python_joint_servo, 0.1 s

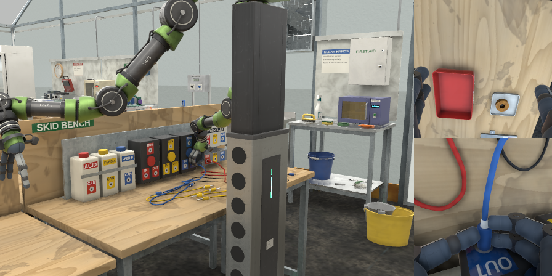R joints 17 12 64 -21 -64 -103, 529 -345 46, 9 31 -95, -11 95 30, 7, tips 0 -11 127, 12 13 129, -12 14 131. L joints 58 33 61 -36 -113 -67, 315 714 222, 0 0 -100, -100 0 0, 126, tips 0 75 145, 12 -74 147, -12 -74 147. Torso joints 830. Base. Camera -932 1218 546, 65 -74 -16, -75 -66 0
right.servo_j([0.292, 0.213, 1.124, -0.362, -1.109, -1.789])
right.gripper.move(0.007)
right.move_thumb(0.000, -0.011, 0.127)
right.move_index(0.012, 0.013, 0.129)
right.move_middle(-0.012, 0.014, 0.131)
left.servo_j([1.014, 0.580, 1.061, -0.635, -1.975, -1.170])
left.gripper.move(0.126)
left.move_thumb(0.000, 0.075, 0.145)
left.move_index(0.012, -0.074, 0.147)
left.move_middle(-0.012, -0.074, 0.147)
torso.move(0.830)
base.move(0.000, 0.000, 0.000)

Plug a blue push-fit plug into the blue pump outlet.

right.servo_j([0.281, 0.251, 1.078, -0.368, -1.097, -1.768])
right.gripper.move(0.000)
right.move_thumb(0.000, 0.002, 0.119)
right.move_index(0.012, 0.002, 0.124)
right.move_middle(-0.012, 0.000, 0.124)
left.servo_j([1.010, 0.585, 1.050, -0.635, -1.974, -1.164])
